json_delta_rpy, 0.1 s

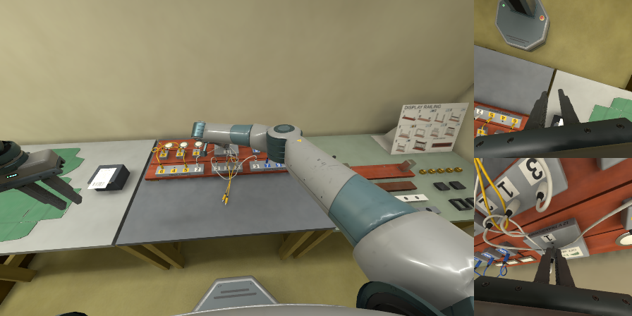R 802 8 86, 52 -37 -77, 58 82 0, 11. L 394 463 261, 0 0 -100, -42 91 0, 26. Base. Camera 135 -3 681, 68 -6 -73, -8 -100 0

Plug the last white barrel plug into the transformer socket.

{"right": {"position": {"x": 3.4, "y": -0.6, "z": 0.3}, "grip": 0.00}}
